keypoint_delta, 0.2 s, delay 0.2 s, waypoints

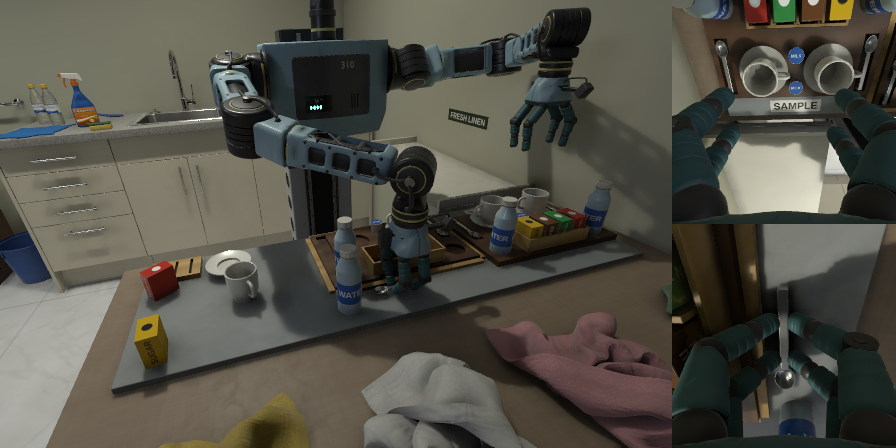R 109 392 517, -2 100 6, 30 6 -95, 5, tips 18 -11 130, 19 10 130, -19 10 130, -19 -10 130. L 449 198 764, 0 100 0, -97 0 -25, 79, tips 19 48 131, 19 -47 132, -19 -48 131, -19 48 131. Base. Camera 420, -2 45 89, 100 4 0

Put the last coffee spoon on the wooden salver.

R500489498502501495499500504t500504499i500493498m500492497r500508497 L500500500495500499504500501t500500501i500500500m500500500r500501500 B500500500
